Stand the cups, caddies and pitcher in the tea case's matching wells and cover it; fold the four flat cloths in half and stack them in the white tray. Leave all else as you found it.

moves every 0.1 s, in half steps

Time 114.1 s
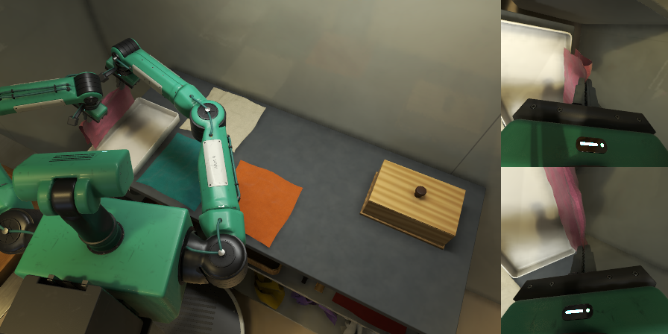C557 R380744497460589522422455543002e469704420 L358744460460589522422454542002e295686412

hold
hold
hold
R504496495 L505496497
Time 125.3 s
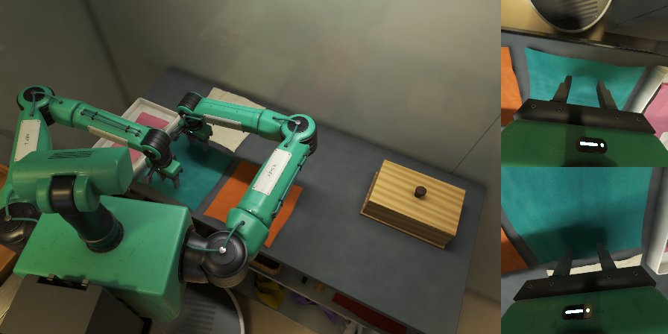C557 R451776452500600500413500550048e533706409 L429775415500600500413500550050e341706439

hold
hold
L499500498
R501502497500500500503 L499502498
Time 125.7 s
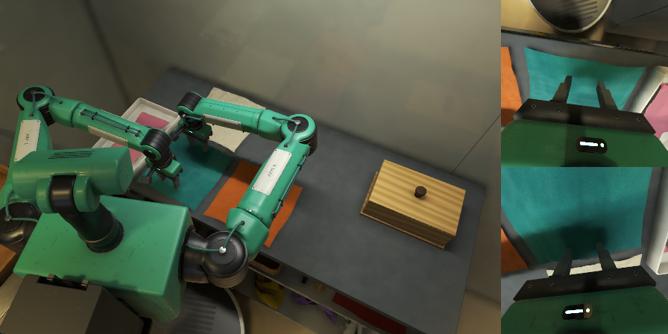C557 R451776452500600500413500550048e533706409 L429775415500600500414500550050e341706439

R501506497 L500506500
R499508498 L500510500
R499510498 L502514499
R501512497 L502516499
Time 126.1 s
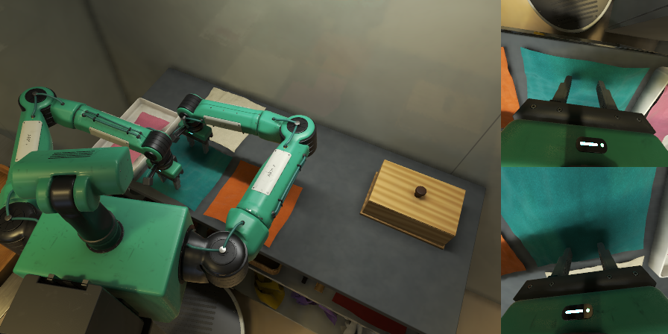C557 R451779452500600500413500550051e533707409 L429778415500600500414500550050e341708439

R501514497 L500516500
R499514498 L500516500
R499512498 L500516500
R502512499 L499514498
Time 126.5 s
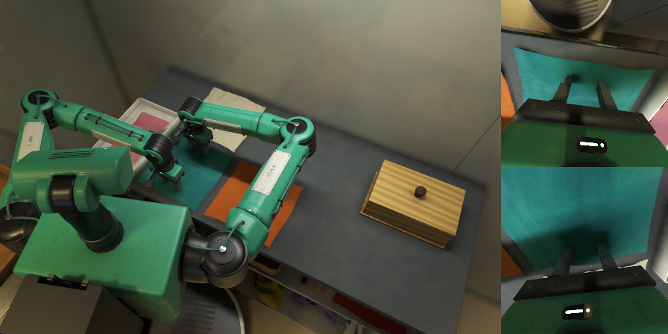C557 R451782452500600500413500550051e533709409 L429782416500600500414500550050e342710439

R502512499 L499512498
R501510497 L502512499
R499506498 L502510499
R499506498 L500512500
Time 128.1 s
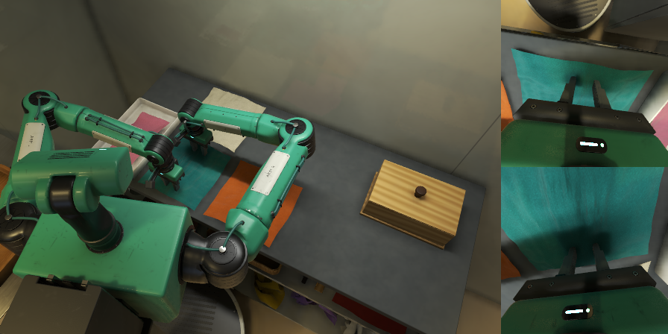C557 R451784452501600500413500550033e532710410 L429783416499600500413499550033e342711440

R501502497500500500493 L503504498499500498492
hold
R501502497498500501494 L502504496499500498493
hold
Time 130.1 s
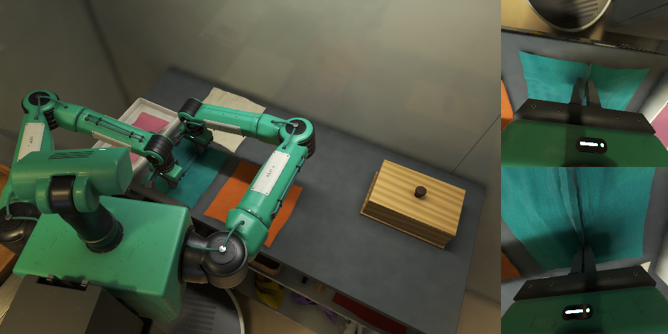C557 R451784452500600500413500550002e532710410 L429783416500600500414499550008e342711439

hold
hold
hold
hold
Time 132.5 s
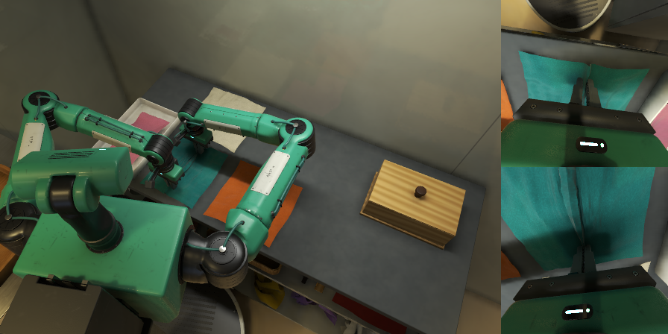C557 R451784452500600500413500550002e532710410 L429783416500600500414499550008e342711439

hold
hold
hold
hold
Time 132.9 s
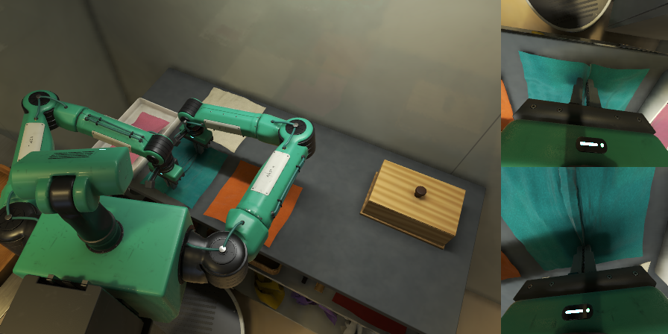C557 R451784452500600500413500550002e532710410 L429783416500600500414499550008e342711439

hold
hold
hold
hold
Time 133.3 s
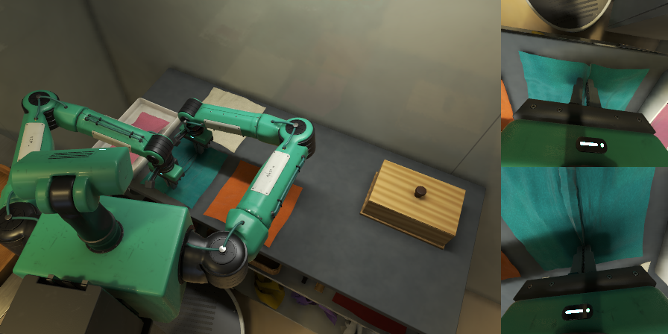C557 R451784452500600500413500550002e532710410 L429783416500600500414499550008e342711439

hold
hold
hold
hold
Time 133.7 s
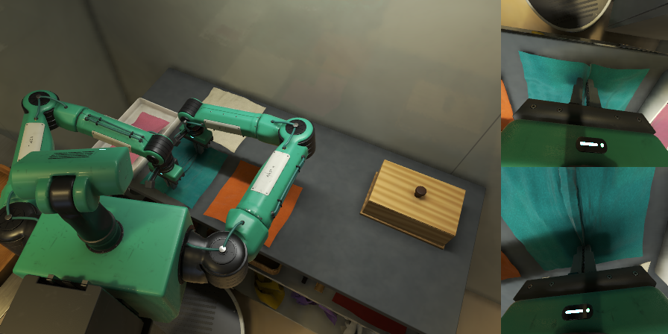C557 R451784452500600500413500550002e532710410 L429783416500600500414499550008e342711439

hold
hold
hold
hold
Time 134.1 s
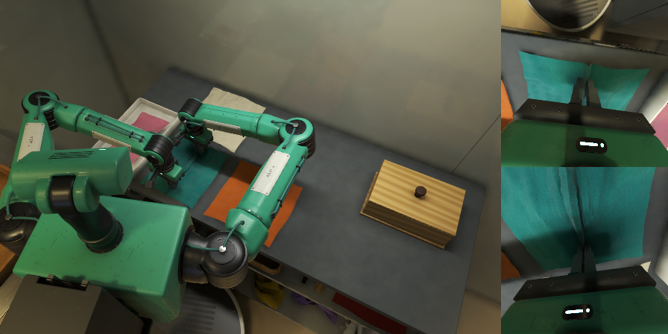C557 R451784452500600500413500550002e532710410 L429783416500600500414499550008e342711439

hold
hold
hold
hold
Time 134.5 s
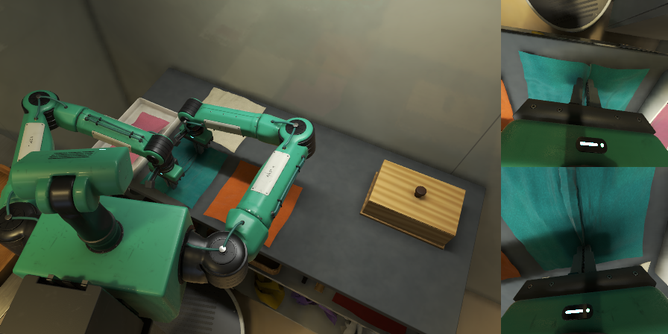C557 R451784452500600500413500550002e532710410 L429783416500600500414499550008e342711439

hold
R502496499 L501496497
R500486500 L500488500
R497474502 L497476502500500500495
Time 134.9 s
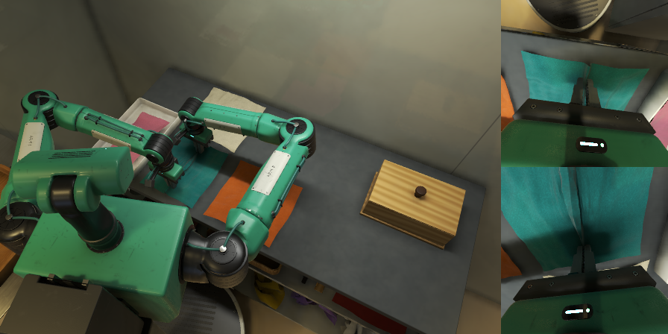C557 R451782452500600499413500550002e532709410 L429781416500600500414500550007e341711439

R494464501 L494466501
R492458502 L492460502
R493454504 L493454504e491470496
R491452505 L493452504e486470497
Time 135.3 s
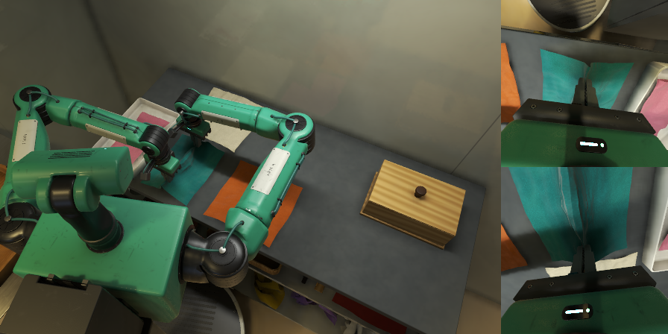C557 R450773453500600500413500550002e531705410 L427772417500600500414500550002e339705439

R491448505 L491450505e485472495
R491450505 L491450505e485474495
R493452504 L494452506e488476496
R493452504 L494452506e490476494
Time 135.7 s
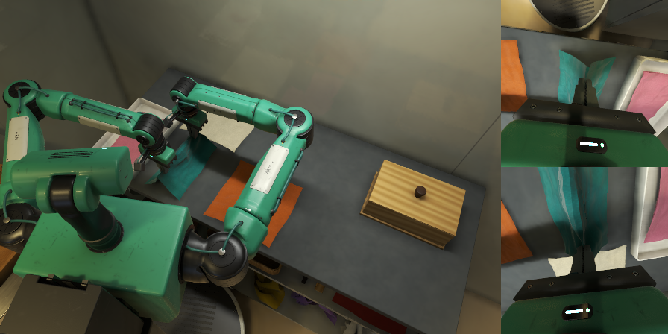C557 R448762455500600500413500550002e530700410 L426761419500600500414500550002e336699438

R491450505 L491450505e489472493
R491450505 L491450505
R493452504 L491452505
R493452504 L493452504
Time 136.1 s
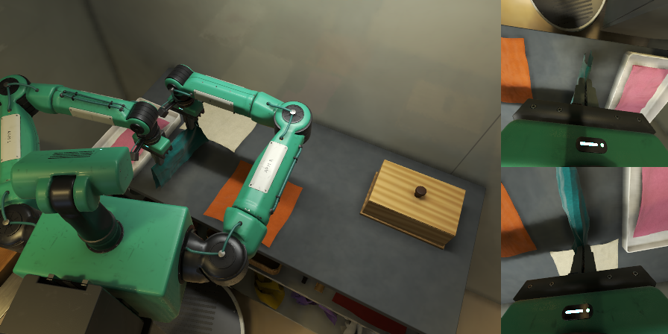C557 R446751456500600500413500550002e528695411 L424751420500600500414500550002e333693436

R493450504 L493452504
R493456504 L493456504
R495464503 L495464503
R496474500 L497476502
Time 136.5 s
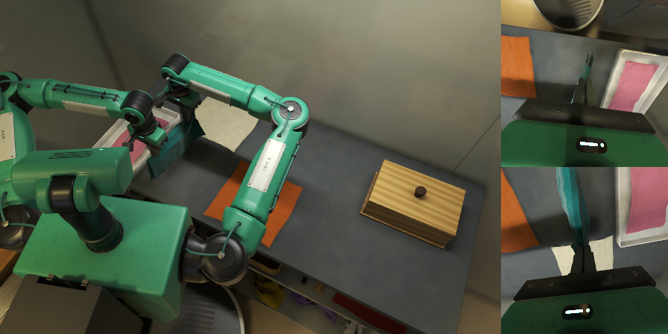C557 R445742458500600499413500550002e526690411 L422742422500600500414500550002e331689435

R497484499 L498484501
R500492500
hold
hold
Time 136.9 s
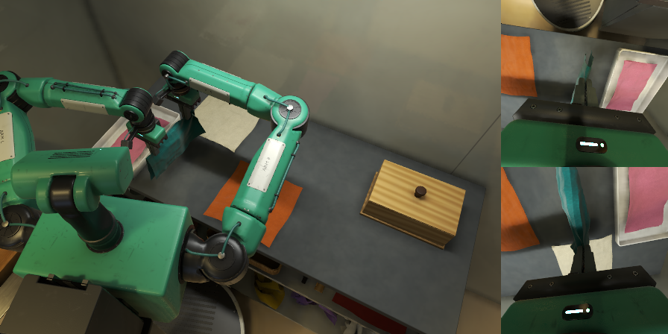C557 R445741458500600499413500550002e525689411 L422741422500600500414500550002e331688434

hold
hold
hold
R500500496
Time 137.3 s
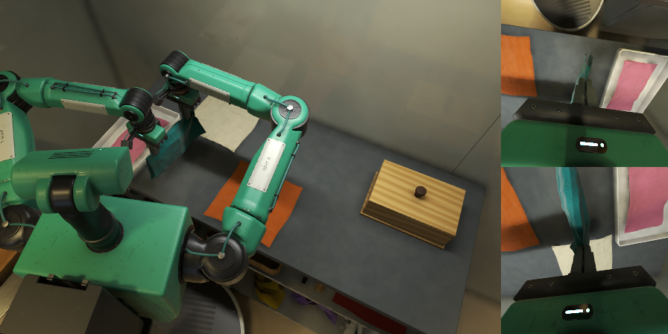C557 R445741458500600499413500550002e525689411 L422741422500600500414500550002e331688434

hold
hold
hold
hold
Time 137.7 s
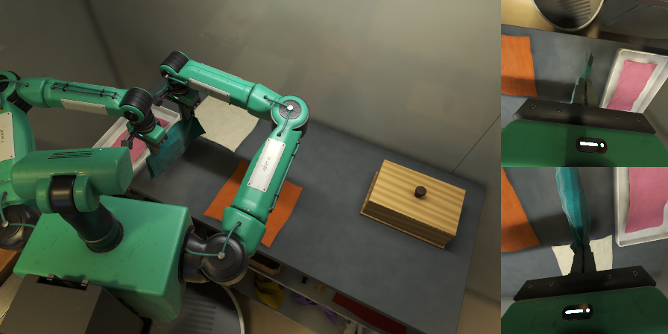C557 R445741458500600499413500550002e525689411 L422741422500600500414500550002e331688434

hold
hold
R496498500 L496498500
R490498503503500501500 L490498503501500502500
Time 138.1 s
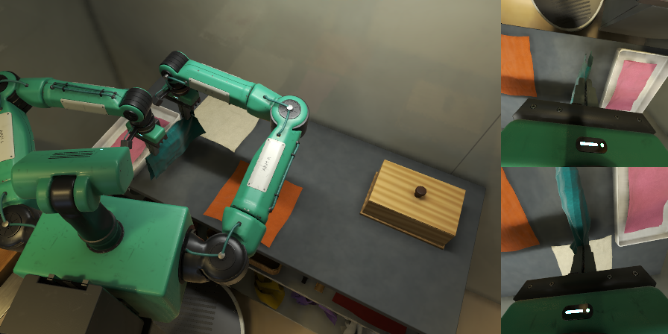C557 R444741458500600500413500550002e525689411 L422741422500600500414500550002e331688434

R482498509504500502500 L484498508502498503500
R475498513503500505500 L475498513503498505500
R466500518504500507500e476500510 L466500518504500507500
R459500525505500509500 L459500522505500509500
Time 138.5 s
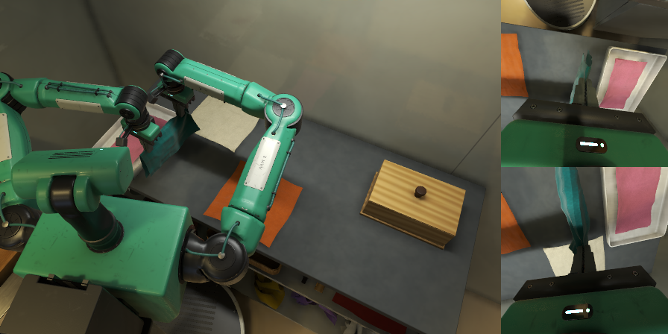C557 R438741462496600502413495550002e521689413 L415741426495600502413495550002e327688433

R451498527505498509500 L453498526505500509500
R449500528506498510500 L449498528508500509500e463496485
R446500530506498510500 L447500529506498510500e467496484
R446498530506500510500 L449500528506498510500e467498484
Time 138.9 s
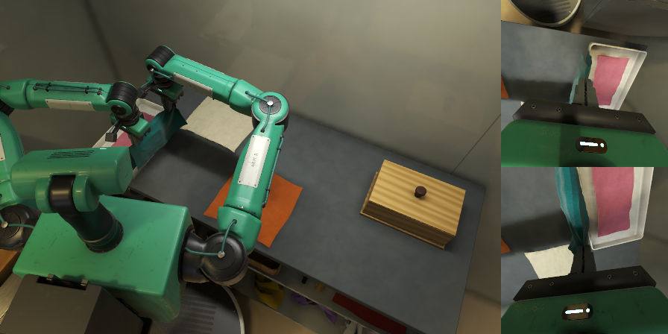C557 R426742469489599506413487548002e513691416 L404741432488599506414487548002e319687430

R448500531506500510500 L450498530506498510500
R450500530506498510500 L450498530506500510500
R450500530506498510500 L452500529506500510500
R447498529507500512500 L451500527506498510500
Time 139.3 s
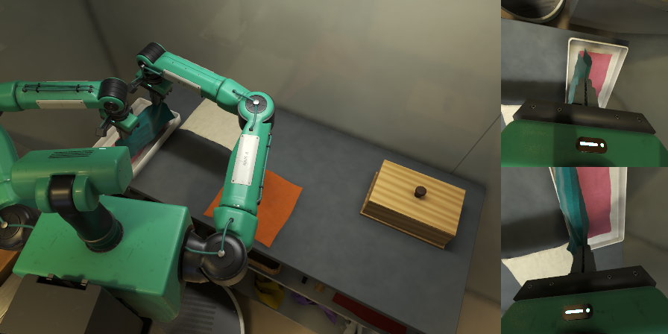C557 R414742476481598510414479547002e503693419 L393741439481598510415478547002e312687426

R447500529507500512500 L449500528506498510500
R450502530508500509500 L449500528506500510500
R447504529508500509500 L449504528507500512500
R447506529507500512500 L449506528507500512500e476502484
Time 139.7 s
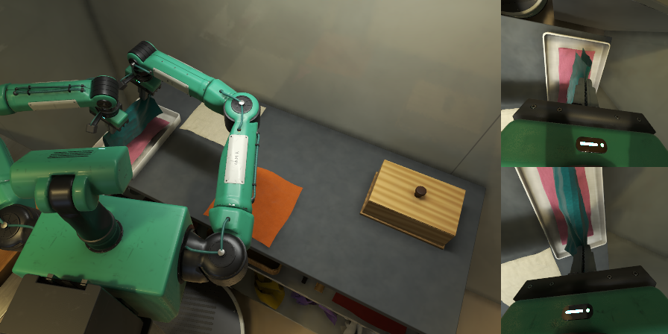C557 R402743483473595515416470546002e494696421 L381742446473595515416469545002e305688422

R449508528507500512500 L450508530506500510500e476504484
R450508530506500510500 L450508530506500510500e476506484
R450508530506500510500 L449510528507500512500
R453512526506500510500 L451512527507500512500
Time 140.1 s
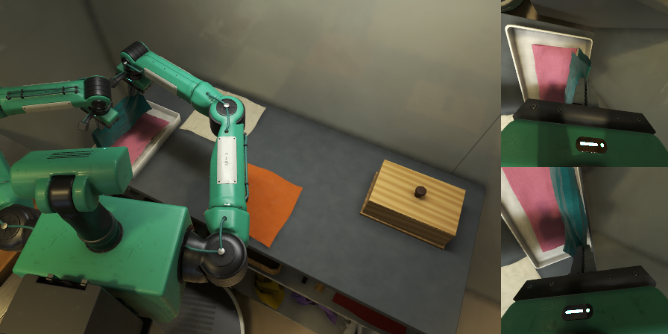C557 R390746490466592518419461544002e483700421 L369745453465592519419461544002e300689418

R458518523506500510500 L458518523505500509500
R465522519505500509500 L465522519504500507500
R473522514504500507500 L473522514504500507500
R482518509 L482520509
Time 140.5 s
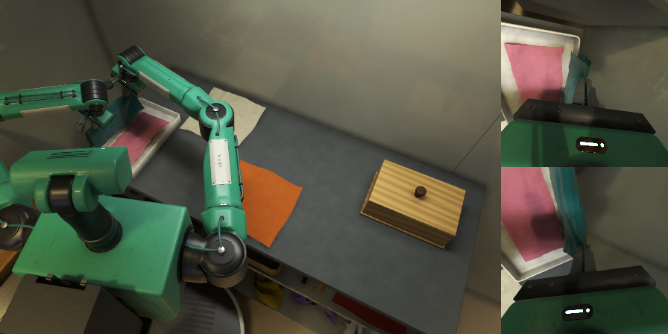C557 R383751495461590521421456543002e475705421 L361750457461589521421455543002e296692416

R490512503 L490514503
R496506500501500502500 L494506501501500502500
R499502498
hold
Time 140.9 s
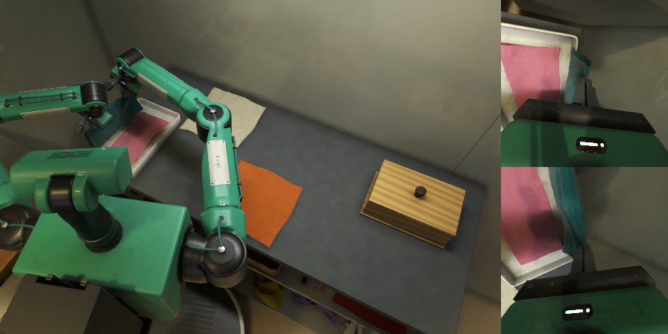C557 R381753496460589521422455543002e473707421 L360752458460589521422455543002e295694415

hold
hold
hold
R502496496
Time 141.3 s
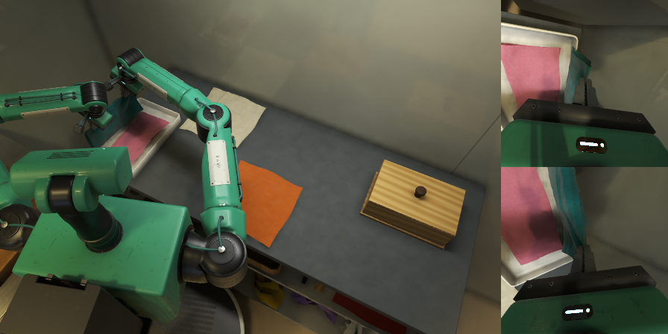C557 R381753496460589521422455543002e473707421 L360752458460589522422455543002e295694415

L503496498
hold
L502498496
R502496496 L502498496
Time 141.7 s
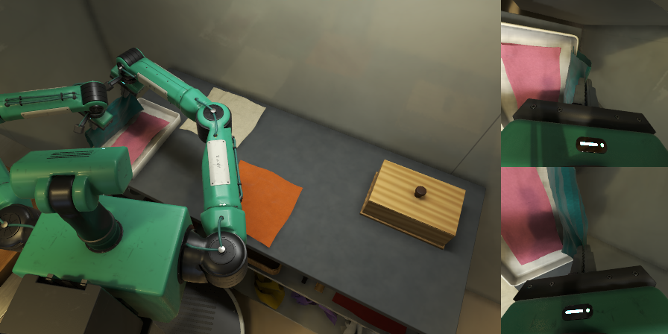C557 R382753495460589521422455543002e473707421 L360752458460589522422455543002e296694415

hold
hold
R503498498
hold
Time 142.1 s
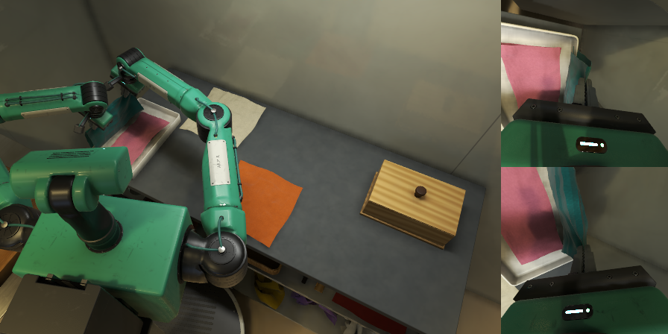C557 R382752495460589521422455543002e474706421 L360752458460589522422455543002e296694416

R504500495 L504500495
R508504493 L508504493
R514506492 L512506493
R517510490 L515510491499500498500
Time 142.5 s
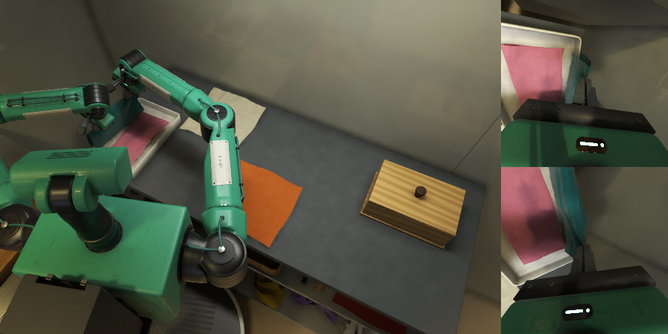C557 R384754494460589521422455543002e476707422 L362753457460589522422455543002e296694416

R520512486499500498500 L521514488
R522514487 L522516487e515504514
R522516487 L522516487499500498500e514500512
R524518486499500498500 L524516486
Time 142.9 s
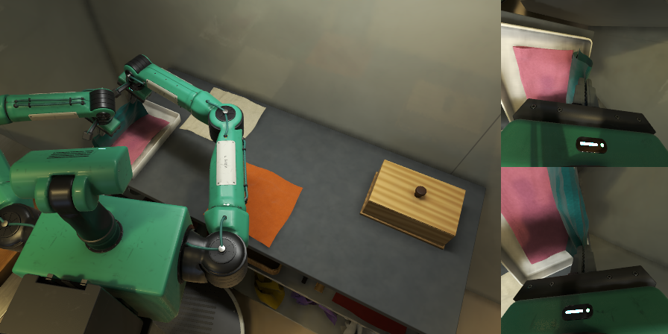C557 R388758492461590521421456543002e482708422 L367757455461590521421456543002e299695419

R524518486 L521518485499500498500
R522518487499500498500 L521520485
R521518488499500498500 L522518487499500498500
R520520486 L522518487
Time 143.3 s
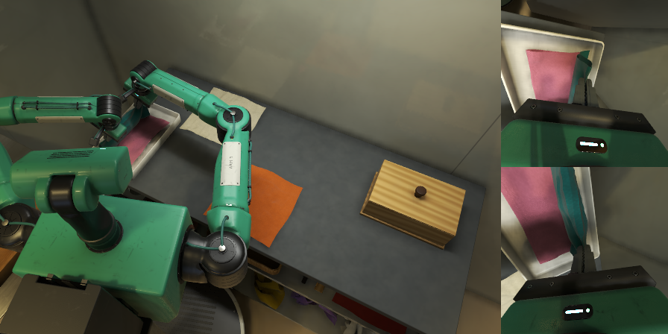C557 R393762489463590520421457543002e487710422 L371762452462590520421457543002e302696422

R522518487499500498500 L521518488499500498500
R521518488 L521518488499500498500
R521518488499500498500 L521518488499500498500
R521518485499500498500 L521518488499500498500
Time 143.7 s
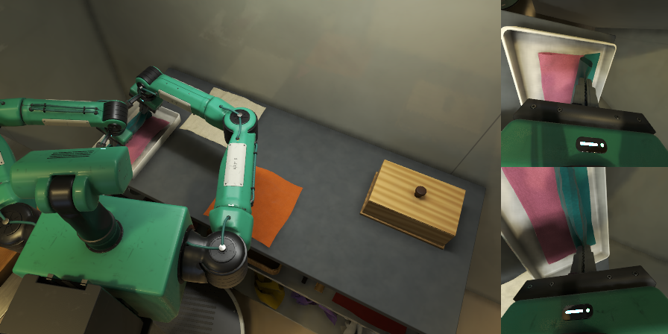C557 R397767487464591519420459544002e492712422 L376766450464591519420459544002e306699424

R521518485499500498500 L522518487499500498500
R522518487499500498500 L522518487501500497500
R522518487499500498500 L522518487500500496500
R522516487499500498500 L522518487
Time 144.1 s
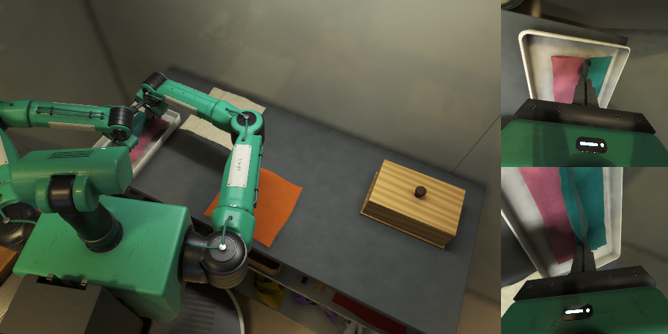C557 R402772484465592519420460544002e497714421 L380771447466592519419461544002e309701426

R522516487498500497500 L522516487499500498500
R524516486 L522516487499500498500
R524516486499500498500 L524516486499500498500e522506513
R522516487 L524516486499500498500
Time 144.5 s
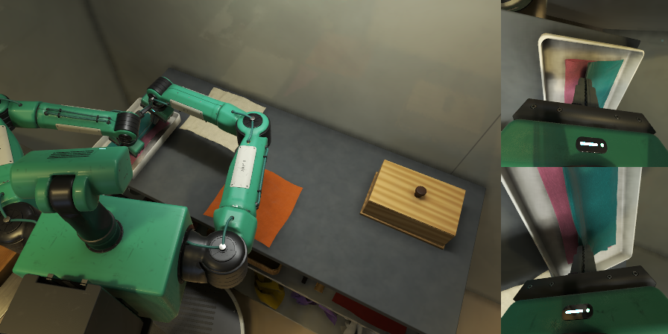C557 R406776482467593518419462545002e502715420 L385775445467593518419462544002e313703429

R520514486 L521514488
R519512489 L517510490
R513506490 L512506493
R508502493 L508502493
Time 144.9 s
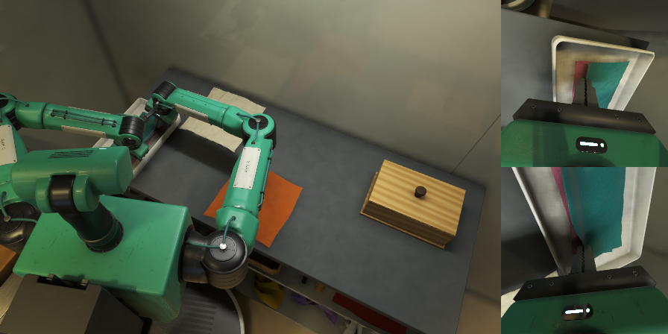C557 R410778480467593518419462544002e506717419 L388777443467593518418462544002e316705431

L504500495
hold
R502498499
hold
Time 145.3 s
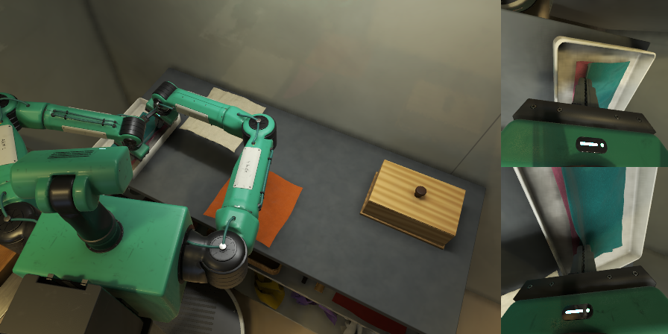C557 R410778480467593518419462545002e506717419 L389778443467593518418463544002e317705431

hold
hold
R504498495501502497500 L502498496499502498500
R508498493499502494500 L502498496498502497500
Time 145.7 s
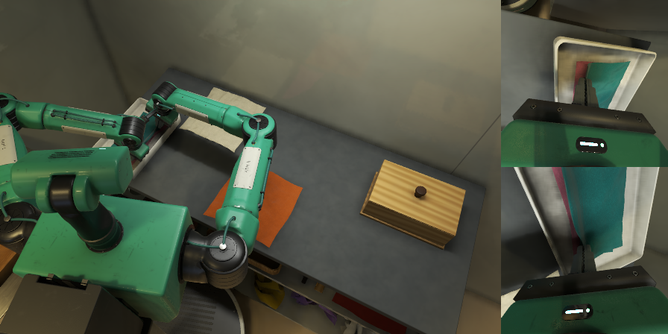C557 R410778479468593518419464545002e506716419 L389778443468593518419464545002e316705431

R510498494496504493500 L502498496496504493500
R512498493495506491500 L505498497495506491500
R513498490495506491500 L507500496495506491500
R515498491494508490500 L507498496495506491500
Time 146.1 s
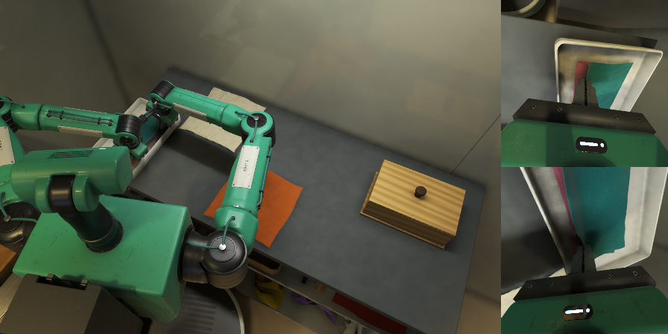C557 R413779478475596515419471550002e505714420 L389778442475596515418471550002e314706430

R512498493496506493500 L505498497496506493500
R506498494498502497500 L502498496497504495500
R504500495499500498500
hold
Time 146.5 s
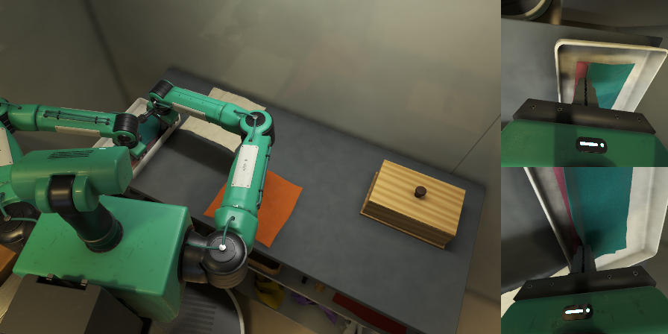C557 R414779477478597514419474552002e504713420 L390778442478597514419474552002e312707428

hold
R499494498 L500496500
R496490500 L497492502501500502500
R490486503501500502500 L490486503
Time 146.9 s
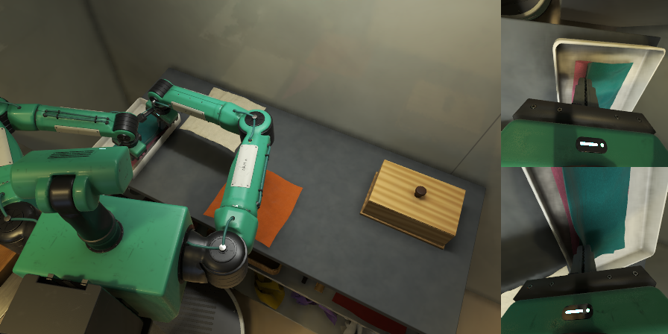C557 R413778478478597514419474552002e504713420 L389777443478596514419474552002e311706428

R485480506502498503500 L487480505502498503500
R482474509503498505500 L485474506
R480472510 L482472509503498505500
R478472511502498503500 L480472510503498505500
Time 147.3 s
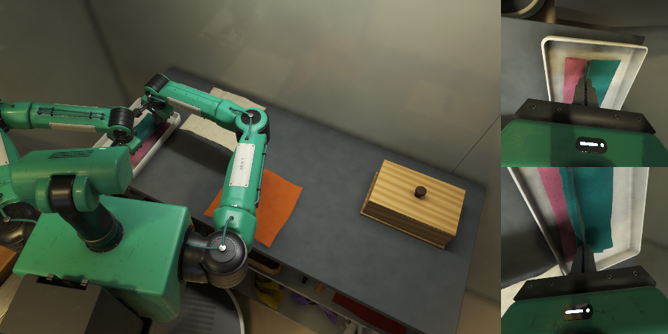C557 R409772480475596515419471551002e501711421 L385772445475596515419470550002e309704427

R478472511505498504500 L482472509503498505500
R480472510505498504500 L482474509503498505500e491480493
R480472510503498505500 L482474509
R478474511 L480472510502498503500
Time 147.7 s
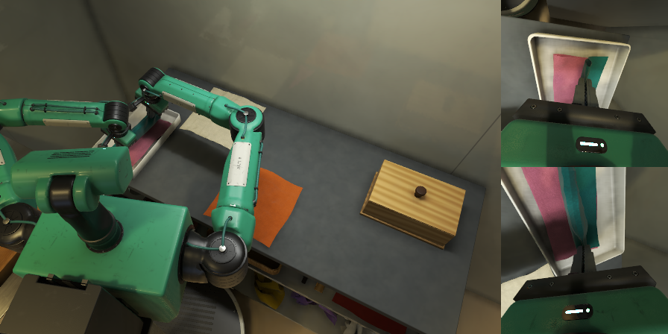C557 R404767483472594517419467549002e497710421 L381766447472595517419468549002e306700425

R478474511502498503500 L480474510503498505500
R480474510503498505500 L480474510503498505500
R480472510503500505500 L482474509503498505500
R478472511503498505500 L482472509
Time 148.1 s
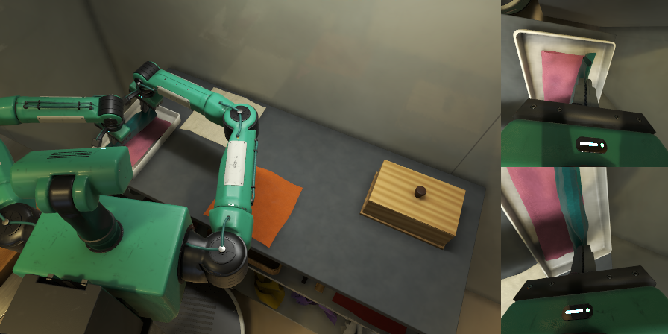C557 R398761486469593518420464547002e492708422 L376761450469593518420464547002e304697423

R478472511 L480472510502498503500
R477472509502498503500 L480472510503498505500
R480472510505498504500 L482472509503498505500
R481472511503498505500 L484472508503498505500
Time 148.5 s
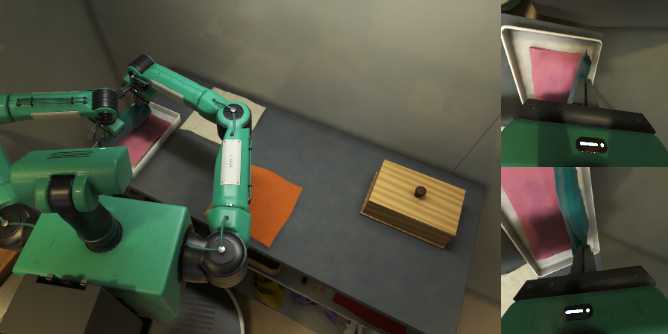C557 R393756489466592519420461545002e488706422 L371755452466592519420461545002e301695420

R480472510503498505500 L484474508503498505500
R480472510 L482472509502498503500
R482470509502498503500 L484470508502498503500
R484468508 L484470505
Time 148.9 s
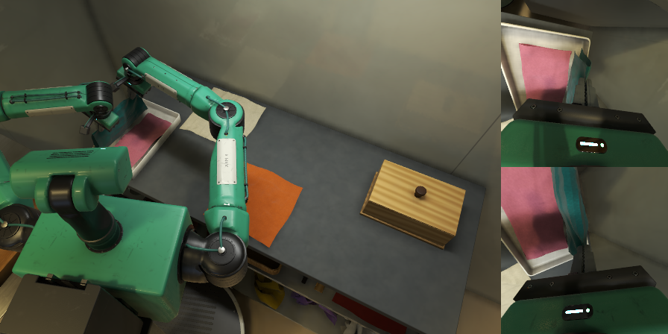C557 R389750492463591520420458543002e483704422 L367749454463591520420458543002e299693418

R485468506 L485470506
R486470504 L487470505e492488491
R490476503 L489474504e495484491
R494482501 L495482503e497486495
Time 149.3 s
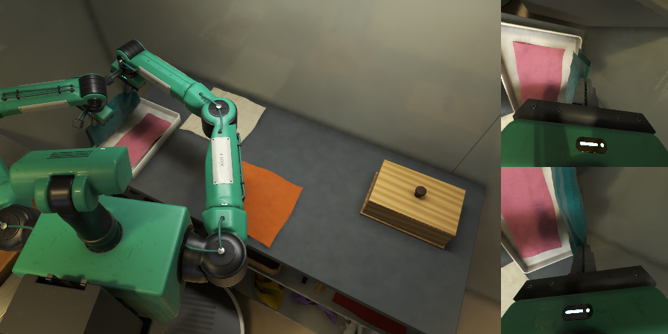C557 R386744493463591520420458543002e478702421 L364743456463591520420458543002e297690416

R498488501 L498490501e501488497
L501494497e502492499
hold
hold
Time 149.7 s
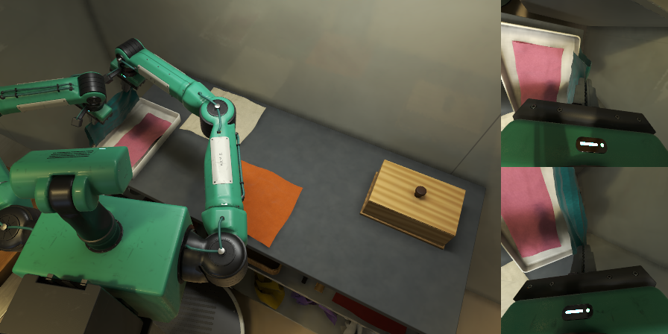C557 R386743493463591520420458543002e476701421 L364742456463591520420458543002e297688415

hold
hold
hold
L502498499
